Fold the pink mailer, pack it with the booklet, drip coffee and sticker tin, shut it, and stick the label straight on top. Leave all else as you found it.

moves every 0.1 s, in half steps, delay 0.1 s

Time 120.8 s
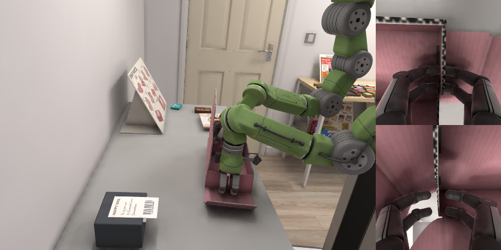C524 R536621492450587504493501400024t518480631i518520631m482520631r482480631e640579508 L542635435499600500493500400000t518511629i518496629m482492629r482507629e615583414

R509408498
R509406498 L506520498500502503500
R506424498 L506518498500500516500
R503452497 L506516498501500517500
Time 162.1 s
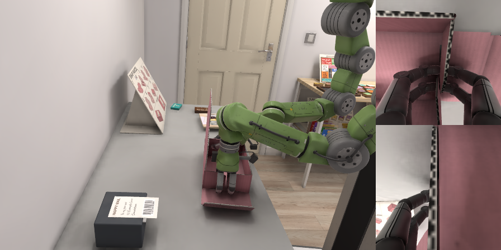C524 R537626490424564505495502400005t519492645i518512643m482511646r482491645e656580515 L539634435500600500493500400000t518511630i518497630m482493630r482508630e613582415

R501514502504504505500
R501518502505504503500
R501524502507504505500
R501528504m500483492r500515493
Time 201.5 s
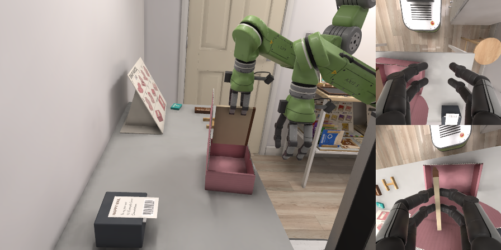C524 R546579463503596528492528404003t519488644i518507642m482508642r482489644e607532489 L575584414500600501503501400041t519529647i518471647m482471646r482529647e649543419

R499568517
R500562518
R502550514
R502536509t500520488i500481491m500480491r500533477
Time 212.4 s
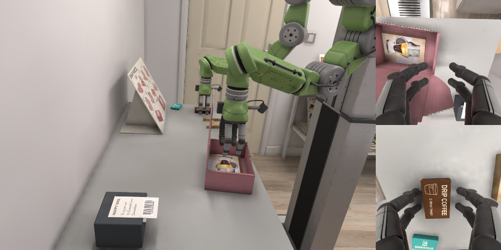C524 R530631610500600500499500400071t519457646i518543646m482543646r482456646e596558572 L539593431500600500504500400041t519529647i518471647m482471646r482529647e609545460

Rt500505500i500495500m500495500r500505500
Rt500505500i500495500m500495500r500505500
Rt500505500i500495500m500495500r500505500
Rt500505500i500495500m500495500r500505500
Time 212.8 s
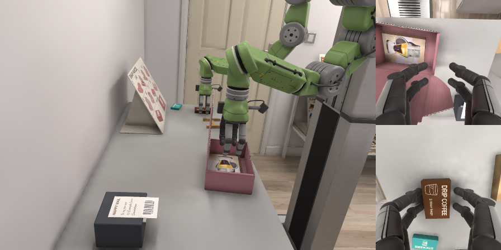C524 R530630610500600500499500400058t519463646i518537646m482537646r482463646e596558572 L539593430500600500504500400041t519529647i518471647m482471646r482529647e609545460

Rt500505500i500495500m500495500r500505500
Rt500505500i500495500m500495500r500505500
Rt500505499i500493499m500493499r500507499
Rt500515496i500477494m500477494r500522494
Rt500525492i500463487m500464487r500536487
Rt500528491i500460484m500460485r500539485
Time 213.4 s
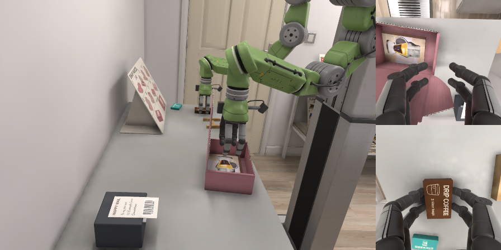C524 R530631610500600500499500400047t519468646i518532646m482532646r482468646e596558572 L539593430500600500504500400041t519529647i518471647m482471646r482529647e609545460

Rm500462485
Ri500462485
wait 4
R502498499
hold
hold
R503488500
R503476500
R502460499
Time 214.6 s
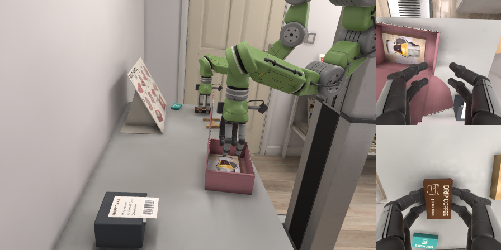C524 R530628610500600500499500400047t519468646i518532646m482532646r482468646e597558571 L539593431500600500504500400041t519529647i518471647m482471646r482529647e609545460

R503444497
R502422493
R504412483
R511434451
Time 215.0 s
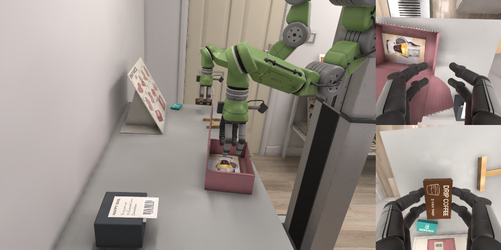C524 R530613608499600500499500400047t519468646i518532646m482532646r482468646e598556570 L539593431500600500504500400041t519529647i518471647m482471646r482529647e609545460

R516466418502502499500
R521488398
R521496390499502498500
R523500386
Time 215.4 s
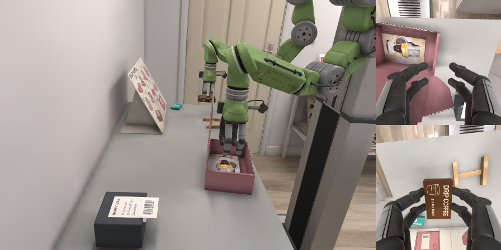C524 R534608588500600501498501400047t519468646i518532646m482532646r482468646e607557564 L539593430500600500504500400041t519529647i518471647m482471646r482529647e609545460

R523500386497502500500
R523502386
R523502386497502500500
R523500386
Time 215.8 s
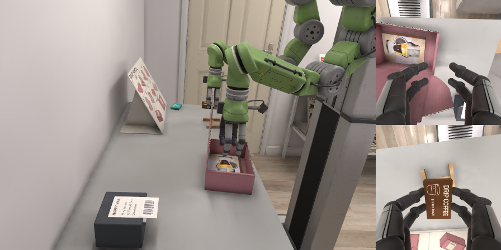C524 R538608563499600501496501400047t519468646i518532646m482532646r482468646e614557562 L539593430500600500504500400041t519529647i518471647m482471646r482529647e608545460

R523500386497502500500
R523500386
R523500386497502500500
R522500384
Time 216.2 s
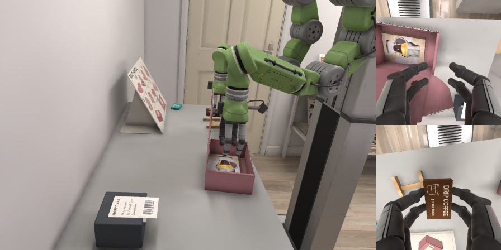C524 R542608538499600502495501400047t519468646i518532646m482532646r482468646e614558562 L539593430500600500504500400041t519529647i518471647m482471646r482529647e608545459

R522500384497502500500
R520500385
R518500385497502500500
R513500383
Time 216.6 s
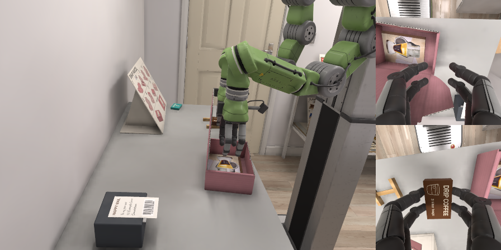C524 R545608513499600502494502400047t519468646i518532646m482532646r482468646e607559557 L539593430500600500504500400041t519529647i518471647m482471646r482529647e608545460

R511500383
R509500384497502500500
R509498384
R509498384497502500500
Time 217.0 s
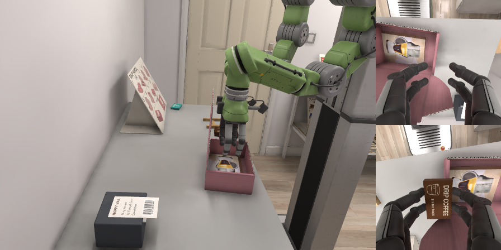C524 R547609488499600502492502400047t519468646i518532646m482532646r482468646e598557544 L539593430500600500504500400041t519529647i518471647m482471646r482529647e609545460

R509498387497502500500
R509498408
R507498434
R504498468
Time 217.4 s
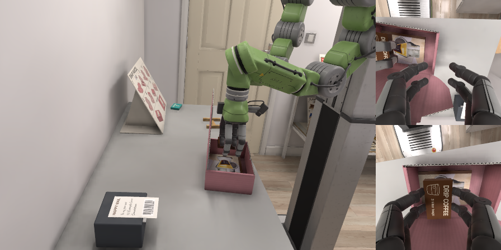C524 R548609468500600502492502400047t519468646i518532646m482532646r482468646e592552531 L539593430500600500504500400041t519529647i518471647m482471646r482529647e609545460

R501498492
hold
hold
hold
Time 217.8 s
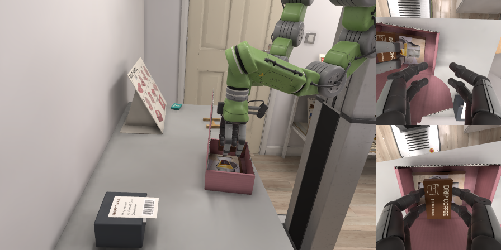C524 R548609467500600501492501400047t519468646i518532646m482532646r482468646e591552530 L539593430500600500504500400041t519529647i518471647m482471646r482529647e609545460

R503498500
R501514504
R499542511497502500500
R500564513
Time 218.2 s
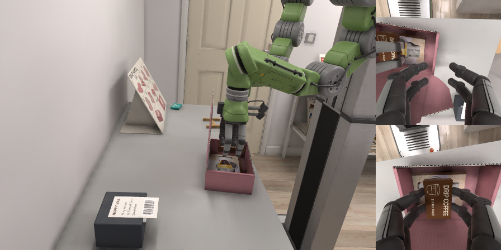C524 R548613467500600500491500400047t519468646i518532646m482532646r482468646e592553531 L539593430500600500504500400041t519529647i518471647m482471646r482529647e609545460

R502570509
R501560504
R501544502
R500526500t500514497i500479495m500480495r500520495
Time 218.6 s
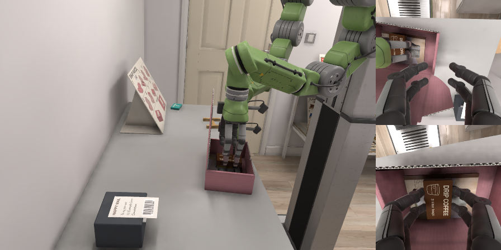C524 R547626468500600500491500400047t519468646i518532646m482532646r482468646e592554531 L539593430500600500504500400041t519529647i518471647m482471646r482529647e609545460

R501512502t500501500i500499500m500499500r500501500
R503504503t500499500i500501500m500501500r500499500
Rt500499500i500501500m500501500r500499500
R503502503t500499500i500501500m500501500r500499500
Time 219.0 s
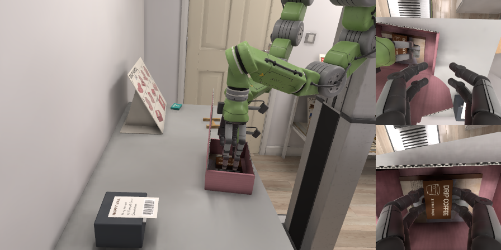C524 R547628468500600499491499400052t519466646i518534646m482534646r482466646e591554531 L539593430500600500504500400041t519529647i518471647m482471646r482529647e609545460

Rt500498500i500502500m500501500r500498500
Rt500495500i500505500m500504500r500495500
Rm500505500
Ri500503500m500503500
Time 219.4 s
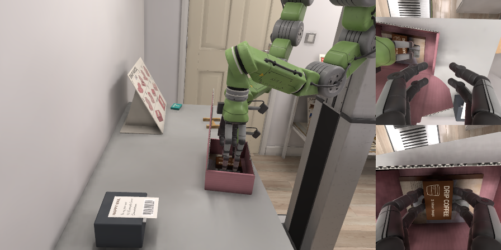C524 R547628468500600500491500400060t519462646i518538646m482538646r482462646e592554531 L539593430500600500504500400041t519529647i518471647m482471646r482529647e609545460

hold
hold
R501498504
hold
hold
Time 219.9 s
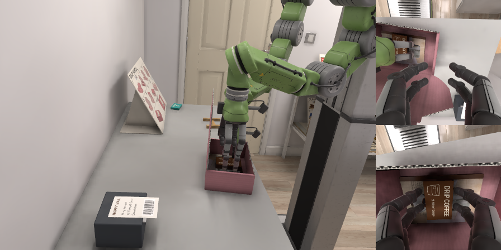C524 R547628468500600499491499400062t519461646i518539646m482539646r482461646e592555531 L539593430500600500504500400041t519529647i518471647m482471646r482529647e609545460

hold
R504488502
R504474502
R501460502
R500448500
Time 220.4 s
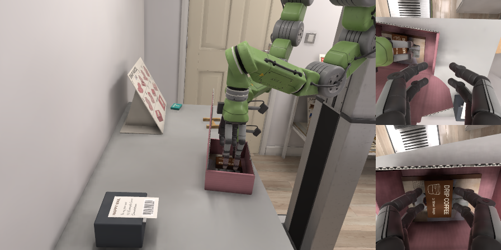C524 R548625468500600499491499400062t519461646i518539646m482539646r482461646e592555532 L539593430500600500504500400041t519529647i518471647m482471646r482529647e609545460

R508428494
R515414487
R515424484
R515446484
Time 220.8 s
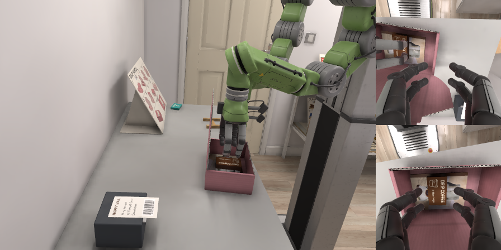C524 R549609466499600499491499400062t519461646i518539646m482539646r482461646e592553531 L539593430500600500504500400041t519529647i518471647m482471646r482529647e609545460

R509470489
hold
hold
hold
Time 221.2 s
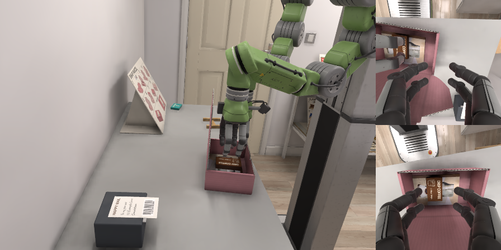C524 R551604464500600499491499400062t519461646i518539646m482539646r482461646e592552529 L539593430500600500504500400041t519529647i518471647m482471646r482529647e609545460

R503498503
R502498506t500497500i500503500m500503500r500497500
R500498524t500492500i500508500m500509500r500492500
R496500548t500487500i500514500m500514500r500486500
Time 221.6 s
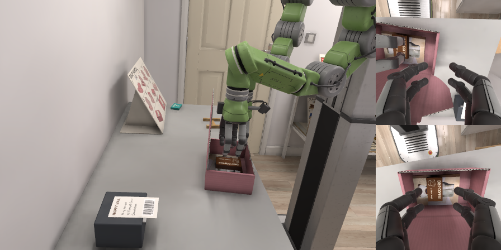C524 R551604465500600499491499400065t519459646i518540646m482540646r482460646e593552531 L539593430500600500504500400041t519529647i518471647m482471646r482529647e609545460

R494500579500502500500t500488500i500513500m500513500r500487500
R490500603
R490500611502502499500
R490500614i500501500
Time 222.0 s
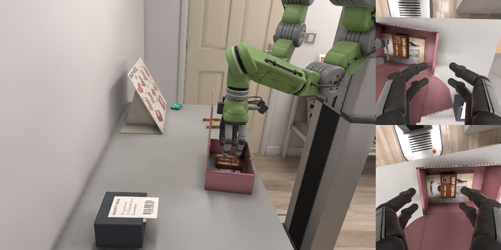C524 R549604483500600499490499401092t519446646i518554647m482554646r482446646e598556544 L539593430500600500504500400041t519529647i518471647m482471646r482529647e609545460

R488500613503502500500
R488500613
R487502611503502500500
R483502609
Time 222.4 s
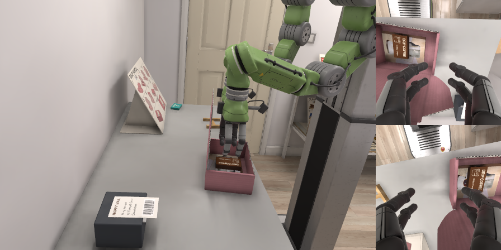C524 R546603507500600499489499401093t519446646i518554647m482554646r482446646e606558556 L539593430500600500504500400041t519529647i518471647m482471646r482529647e608545460

R472504606503502500500
R462508603503504500500
R452510601
R451510600
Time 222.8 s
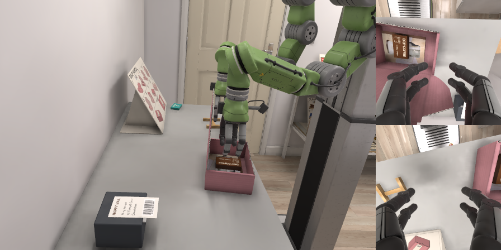C524 R540605530500600499487499401093t519446646i518554647m482554646r482445646e609558560 L539593430500600500504500400041t519529647i518471647m482471646r482529647e608545459

R448510599501502502500
R448508599
R449508601503502500500
R448508599503502500500
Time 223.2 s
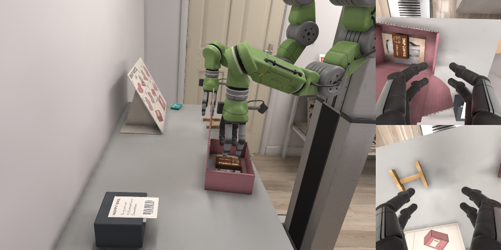C524 R529607552500600499486499401093t519446646i518554647m482554646r482445646e603558561 L539593430500600500504500400041t519529647i518471647m482471646r482529647e609545460

R448510599503502500500
R448510599501504502500
R449508601
R449508601
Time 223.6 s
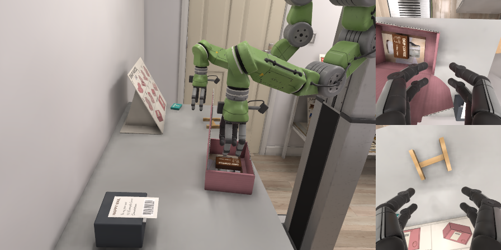C524 R518609573501600498483499401093t519446646i518554647m482554646r482445646e592556565 L539593430500600500504500400041t519529647i518471647m482471646r482529647e609545460

R450508598504502502500
R448508599
R448508599501502502500
R448508599501502502500
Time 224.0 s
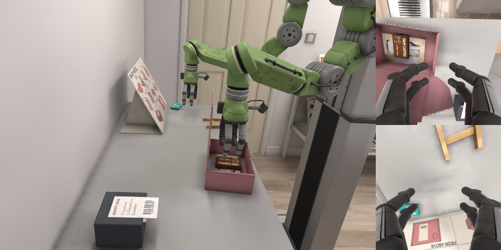C524 R507611595501600499482499402093t519446646i518554647m482554646r482445646e579552573 L539593430500600500504500400041t519529647i518471647m482471646r482529647e609545460

R450506598
R453506596501502502500
R461504578
R471502556503502503500
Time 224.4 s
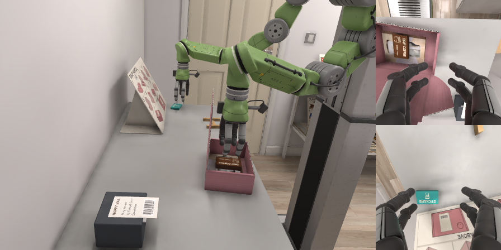C524 R497614615501600499481499402093t519446646i518554647m482554646r482445646e565543585 L539593431500600500504500400041t519529647i518471647m482471646r482529647e609545460

R485498529
hold
hold
hold
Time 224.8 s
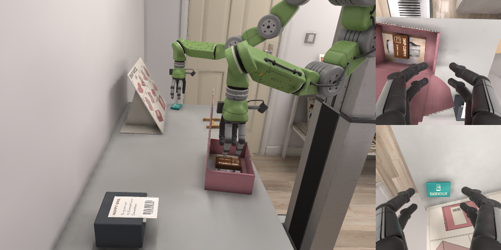C524 R494614621500600500480500402093t519446646i518554647m482554646r482445646e563541587 L539593431500600500504500400041t519529647i518471647m482471646r482529647e609545460

hold
hold
R502500499
R500500497
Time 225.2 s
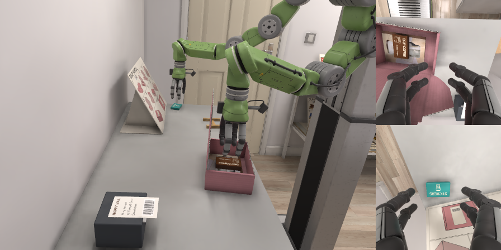C524 R494614621500600500480500402093t519446646i518554647m482554646r482445646e563541587 L539593431500600500504500400041t519529647i518471647m482471646r482529647e609545460

hold
hold
hold
R503526500500502500500
R501556502500504500500
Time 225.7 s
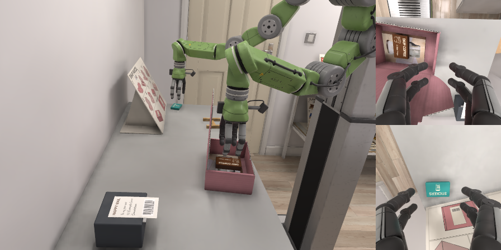C524 R493615621500600500480500402093t519446646i518554647m482554646r482445646e562541587 L539593431500600500504500400041t519529647i518471647m482471646r482529647e609545460

R501566502
R501558502
R503544500
R502526499
